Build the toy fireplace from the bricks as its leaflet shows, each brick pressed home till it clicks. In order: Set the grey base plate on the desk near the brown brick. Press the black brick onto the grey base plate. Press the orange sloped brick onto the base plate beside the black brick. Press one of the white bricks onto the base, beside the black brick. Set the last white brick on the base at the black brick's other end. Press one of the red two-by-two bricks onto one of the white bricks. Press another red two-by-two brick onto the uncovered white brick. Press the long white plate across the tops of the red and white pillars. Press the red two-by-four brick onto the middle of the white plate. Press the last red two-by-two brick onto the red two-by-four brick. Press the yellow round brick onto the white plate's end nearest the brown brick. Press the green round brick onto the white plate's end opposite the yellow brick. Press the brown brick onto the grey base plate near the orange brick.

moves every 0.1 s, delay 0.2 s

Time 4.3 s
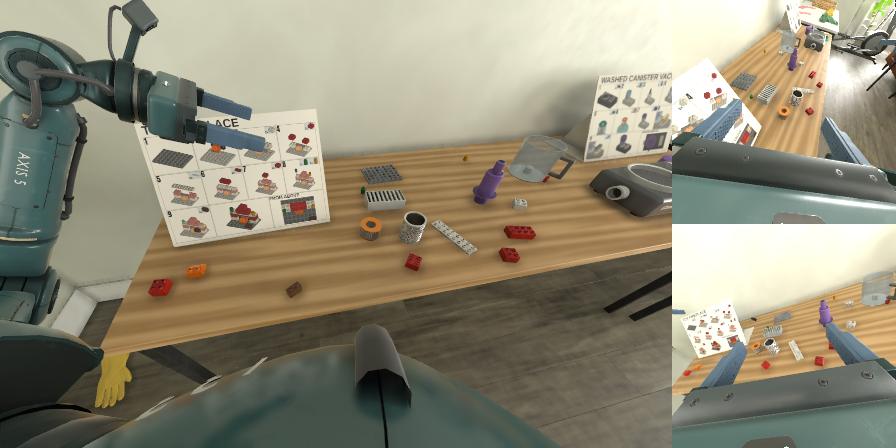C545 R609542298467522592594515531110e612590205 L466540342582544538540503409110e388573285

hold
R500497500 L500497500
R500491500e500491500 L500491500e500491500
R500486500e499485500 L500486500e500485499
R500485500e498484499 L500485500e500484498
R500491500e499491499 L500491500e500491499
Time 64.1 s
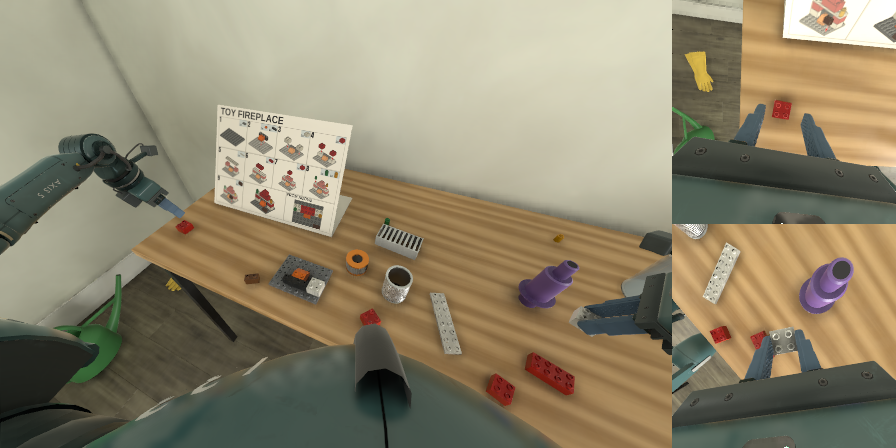C545 R602597291477594526576501565031e628514210 L386608367515595527587500450050e378561277

R470487510500496500500
R476491509500497500500
R476491508500497500500
R476492509e503584532
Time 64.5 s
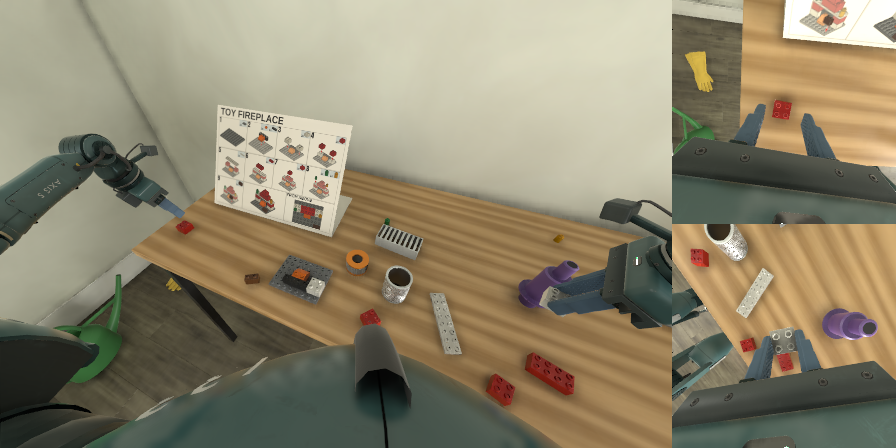C545 R586588295475594522569501572031e632524215 L386608367515595527587500450050e378561277

R475493510501498500500e493578541
R472493511e488555546
R467493511500498500500
R459493514500498500500
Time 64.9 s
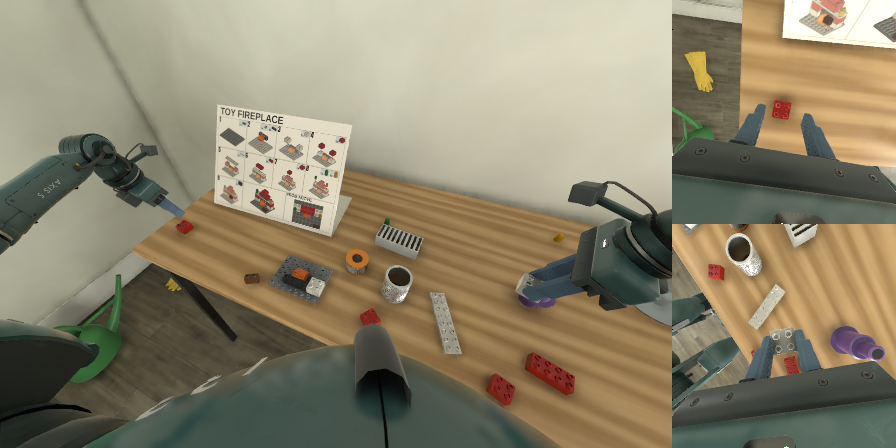C545 R576584298474594522567501574031e633554228 L386608367515595527587500450050e377561277

R451494516500498500500e476517563
R447496517e476501560
R446498517e475493555
R447500517e471493551
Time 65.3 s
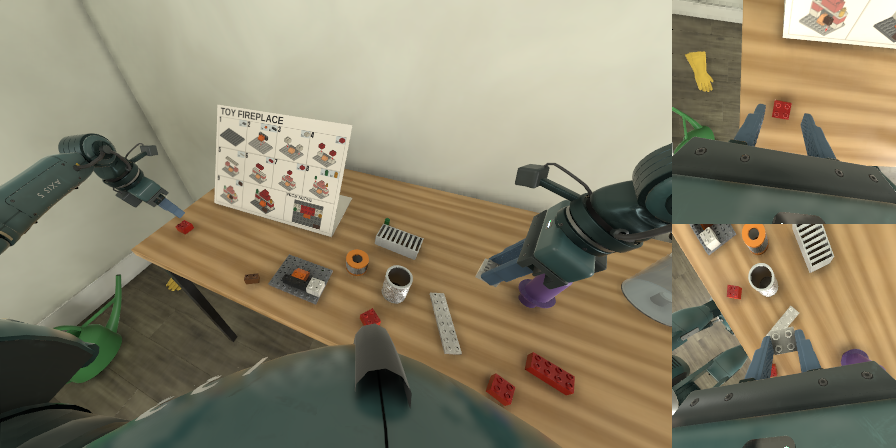C545 R559581304474594521565501576031e625567252 L386608367515595527587501450050e377561277

R447502517e465498548
R447504517e463499543
R448506516501501501500e463493538
R448509516e463496533
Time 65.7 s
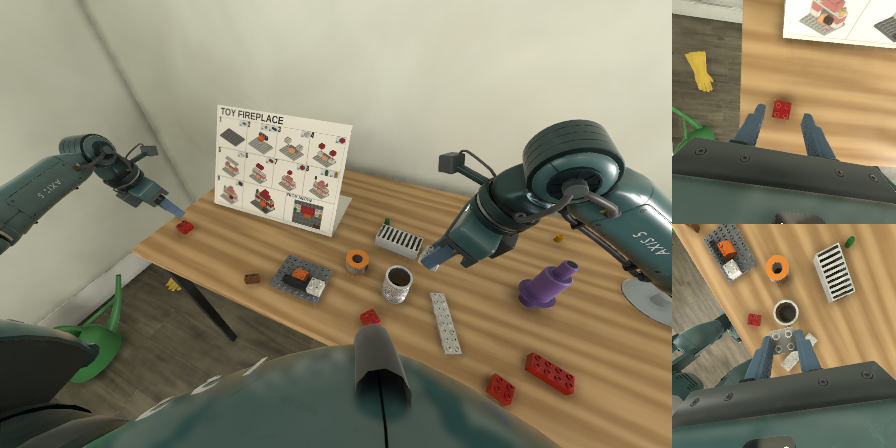C545 R537581311474594521565501576031e612565274 L386608367515595527587500450050e378561277

R448511515500501502500
R448513515
R449516514500500502500
R451519513500500502500
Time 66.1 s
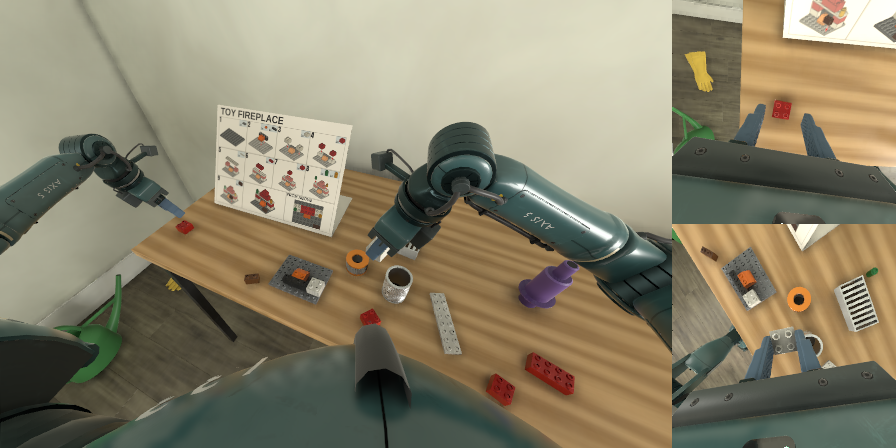C545 R515585317474594521566501575031e595564289 L386608367515595527587500450050e378561277

R451523512500499503500
R452525511501496503500
R453528510501492502500
R455530509501489502500
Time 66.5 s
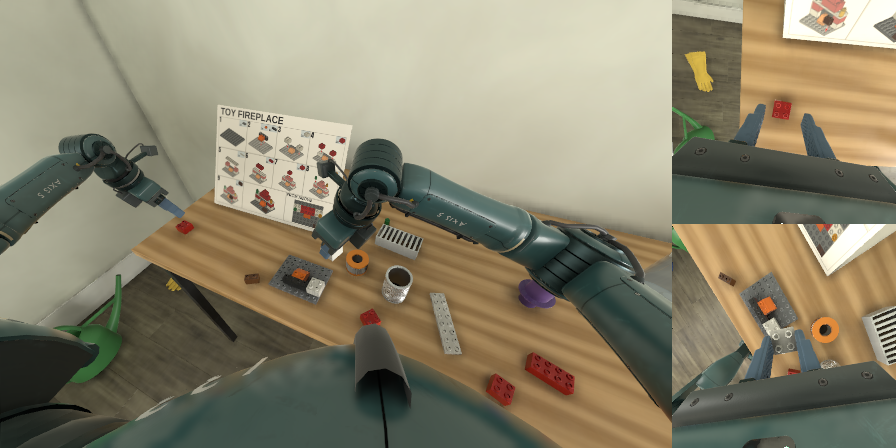C545 R491594323472594521565503576031e574568296 L386608367515595527587500450050e378561277

R457532507501487502500
R461532506502485502500
R468528504503485502500
R479520502502489502500
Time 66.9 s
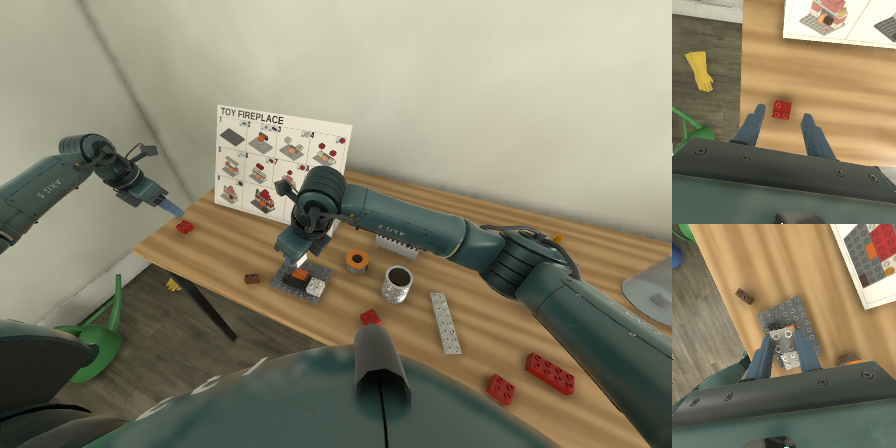C545 R474605326468593518554502584031e563570297 L386608367515595527587500450050e378561277

R488512501501494501500
R495505501501497501500
hold
hold
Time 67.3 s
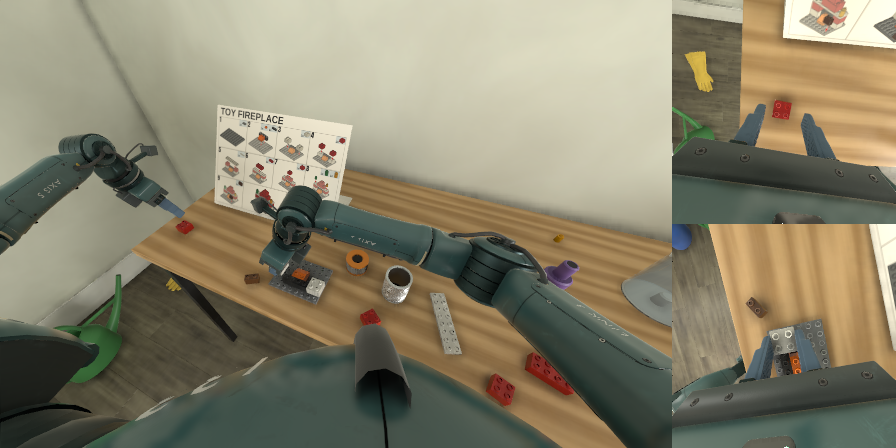C545 R464614327464592515539500592031e555573296 L386608367515595527587500450050e378561277

hold
R500504501
R501509501
R501513500
